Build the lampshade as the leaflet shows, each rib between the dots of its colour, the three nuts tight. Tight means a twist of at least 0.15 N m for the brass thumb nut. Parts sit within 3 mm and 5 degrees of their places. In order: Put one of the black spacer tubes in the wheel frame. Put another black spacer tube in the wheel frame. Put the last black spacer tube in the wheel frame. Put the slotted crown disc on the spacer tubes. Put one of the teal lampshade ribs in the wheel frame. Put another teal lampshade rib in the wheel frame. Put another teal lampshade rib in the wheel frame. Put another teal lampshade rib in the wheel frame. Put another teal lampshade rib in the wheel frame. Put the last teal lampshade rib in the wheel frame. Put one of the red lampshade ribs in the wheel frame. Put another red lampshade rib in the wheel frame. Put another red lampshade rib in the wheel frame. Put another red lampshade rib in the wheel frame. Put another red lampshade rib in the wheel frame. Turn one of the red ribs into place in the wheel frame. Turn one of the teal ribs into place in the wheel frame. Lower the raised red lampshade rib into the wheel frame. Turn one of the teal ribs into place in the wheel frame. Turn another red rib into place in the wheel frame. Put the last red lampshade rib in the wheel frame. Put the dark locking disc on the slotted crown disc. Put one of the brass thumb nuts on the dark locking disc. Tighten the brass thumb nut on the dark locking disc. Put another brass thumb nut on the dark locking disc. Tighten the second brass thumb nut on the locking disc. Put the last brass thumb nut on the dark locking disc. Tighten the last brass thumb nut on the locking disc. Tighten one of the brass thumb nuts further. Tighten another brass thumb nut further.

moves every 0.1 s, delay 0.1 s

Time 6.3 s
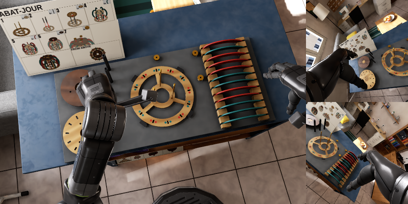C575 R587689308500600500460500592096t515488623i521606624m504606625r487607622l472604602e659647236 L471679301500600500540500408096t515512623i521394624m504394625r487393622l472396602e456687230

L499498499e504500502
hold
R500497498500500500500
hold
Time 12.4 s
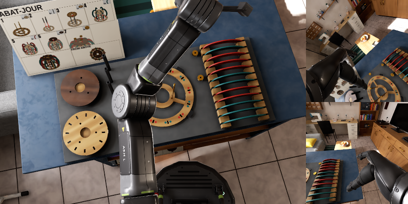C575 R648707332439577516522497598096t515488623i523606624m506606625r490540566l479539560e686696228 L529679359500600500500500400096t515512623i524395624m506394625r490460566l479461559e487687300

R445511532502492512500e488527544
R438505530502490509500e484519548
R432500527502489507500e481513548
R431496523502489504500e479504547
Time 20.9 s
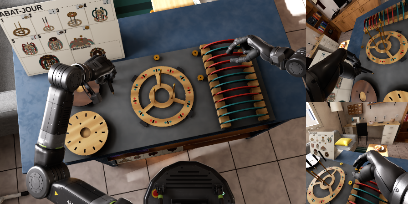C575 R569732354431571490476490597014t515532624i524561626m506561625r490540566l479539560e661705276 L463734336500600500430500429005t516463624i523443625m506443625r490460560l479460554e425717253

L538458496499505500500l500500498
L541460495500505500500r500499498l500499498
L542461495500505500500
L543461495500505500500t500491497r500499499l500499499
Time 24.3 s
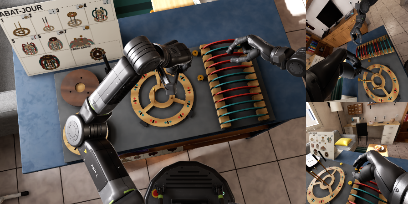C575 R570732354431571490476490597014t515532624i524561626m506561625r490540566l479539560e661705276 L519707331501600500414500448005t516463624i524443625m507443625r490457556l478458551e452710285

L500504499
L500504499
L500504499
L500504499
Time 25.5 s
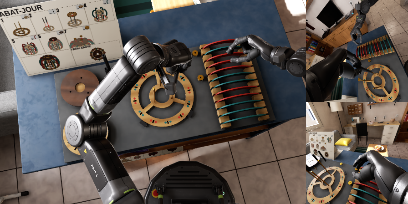C575 R570732354431571490476490597014t515532624i524561626m506561625r490540566l479539560e661705276 L519707331500600500414500448005t516463624i524443625m507443625r490457556l478458551e452709286

L500498499
hold
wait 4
L501500499
L502501499
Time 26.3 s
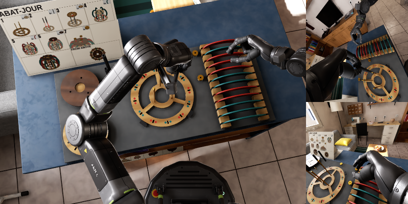C575 R570732354431571490476490597014t515532624i524561626m506561625r490540566l479539560e661705276 L519706331500600500414500448005t516463624i524443625m507443625r490457556l478458551e452709286

L501502499
L500502498
L500502498
L500503499
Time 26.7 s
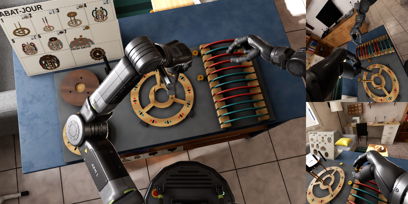C575 R570732354431571490476490597014t515532624i524561626m506561625r490540566l479539560e661705276 L520708331500600500414500448005t516463624i524443625m507443625r490457556l478458551e452710286

L499503499
L499504499
L500504499
L500505499
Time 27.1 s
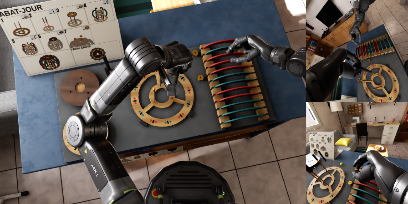C575 R570732354431571490476490597014t515532624i524561626m506561625r490540566l479539560e661705276 L520710331500600500414500448005t516463624i524443625m507443625r490457556l478458551e452711285

hold
hold
hold
L500491499
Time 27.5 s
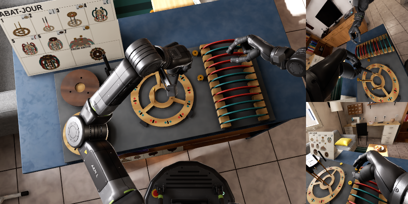C575 R570732354431571490476490597014t515532624i524561626m506561625r490540566l479539560e661705276 L520711331500600500414500448005t516463624i524443625m507443625r490457556l478458551e451712285

L500485499
L500487499
L500493498
hold
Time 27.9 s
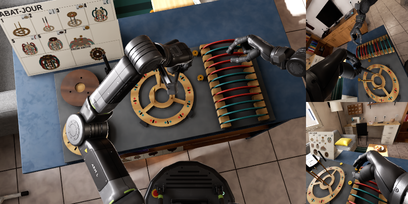C575 R570732354431571490476490597014t515532624i524561626m506561625r490540566l479539560e661705276 L520706331500600500415500448005t516463624i524443625m507443625r490457556l478458551e452709286

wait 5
L499499499
hold
hold
hold
L500500499
L500501499
L499502499
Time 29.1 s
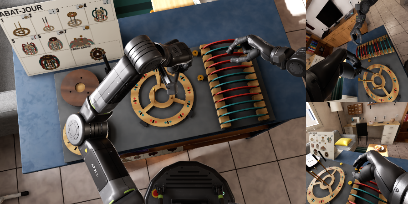C575 R570732354431571490476490597014t515532624i524561626m506561625r490540566l479539560e661705276 L520707331500600500414500448005t516463624i524443625m507443625r490457556l478458551e452709286

L499502499
L499502499
L500503499t501491497i499505498m499507497
L500504499
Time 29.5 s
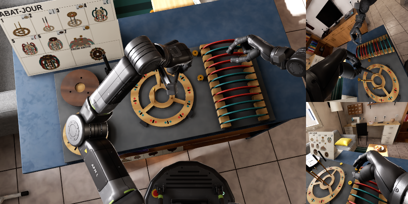C575 R570732354431571490476490597014t515532624i524561626m506561625r490540566l479539560e661705276 L520708331500600500414500448005t516463624i524443625m507443625r490457556l478458551e452710286

L500504499
L499504499
L499505499
hold
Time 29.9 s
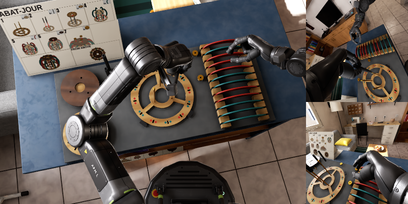C575 R570732354431571490476490597014t515532624i524561626m506561625r490540566l479539560e661705276 L520709331500600500414500448004t516463624i524444625m506444625r490457556l478458551e451711285

L500504499500500500500
hold
hold
L499496499
L499489499
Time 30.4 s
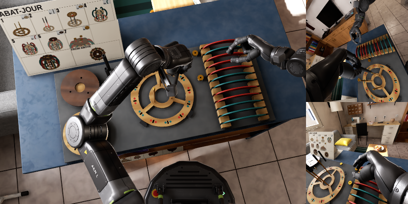C575 R570732354431571490476490597014t515532624i524561626m506561625r490540566l479539560e661706276 L520710331500600501414501448004t516463624i524444625m506444624r490457556l478458551e451711285

L500489499
L500493498
hold
Lt499490497i499503499m500505498
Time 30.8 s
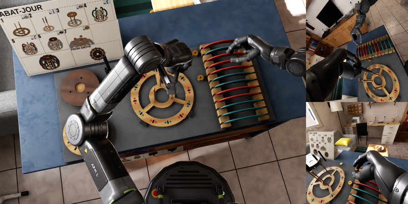C575 R570732354431571490476490597014t515532624i524561626m506561625r490540566l479539560e661705276 L520707331500600500414500448004t516463624i524444625m506444625r490457556l478458551e452709286

hold
hold
hold
hold
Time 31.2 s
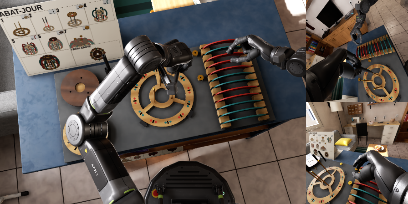C575 R570732354431571490476490597014t515532624i524561626m506561625r490540566l479539560e661705276 L520707331500600500414500448005t516463624i524444625m506444625r490457556l478458551e452709286

hold
L500500499
L499501499
L499502499
L500502499
L500502499
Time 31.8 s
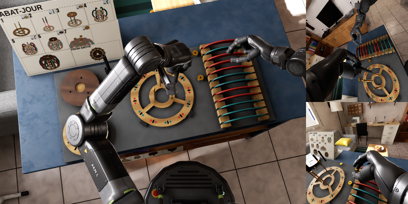C575 R570732354431571490476490597014t515532624i524561626m506561625r490540566l479539560e661705276 L520708331500600500414500448005t516463624i524444625m506444625r490457556l478458551e452710286

L500503499
L499503499
L499504499
L500504499
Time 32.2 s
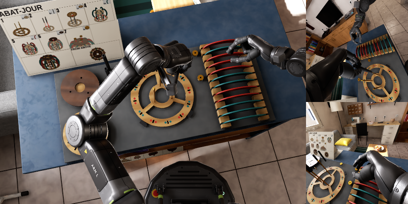C575 R570732354431571490476490597014t515532624i524561626m506561625r490540566l479539560e661705276 L520709332500600500414500448005t516463624i524444625m506444625r490457556l478458551e451711285

L500504498
L500502498
hold
L500499499
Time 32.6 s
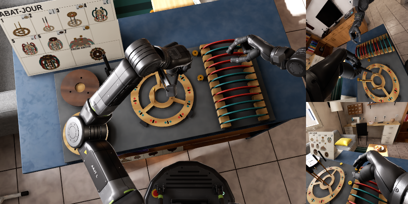C575 R570732354431571490476490597014t515532624i524561626m506561625r490540566l479539560e661705276 L520711331500600500414500448005t516463624i524444625m506444625r490457556l478458551e451712285

hold
L500501499
L499510498
L498523497
L498537497
L499546498
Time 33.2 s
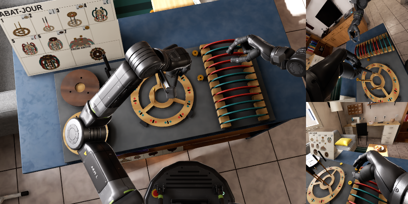C575 R570732354431571490476490597014t515532624i524561626m506561625r490540566l479539560e661705276 L519717331500600500415500448005t516463624i524444625m506444625r490457556l478458551e449717281

L499552499
L500554499
L500556499
L500553499
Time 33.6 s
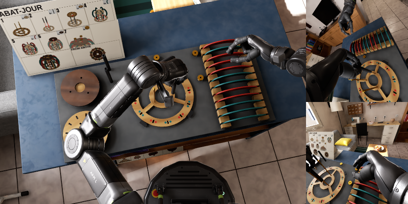C575 R570732354431571490476490597014t515532624i524561626m506561625r490540566l479539560e661705276 L519740331500600500414500448005t516463624i524444625m506444625r490457556l478458551e447729273

L500540499
L500524499
L499510499
hold
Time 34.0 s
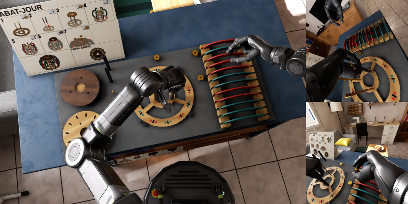C575 R570732354431571490476490597014t515532624i524561626m506561625r490540566l479539560e661705276 L519755331500600500414500448005t516463624i524444625m506444625r490457556l478458551e446734269

hold
L500499499
Lt499493498i499503499m500504498
Lt500498499i500501499m500502499
Lt500501500i500499500m500499500
Lt500501500i500498500m500499500
Lt500501500i500498500m500498500
Lt500502500i500497500m500497500
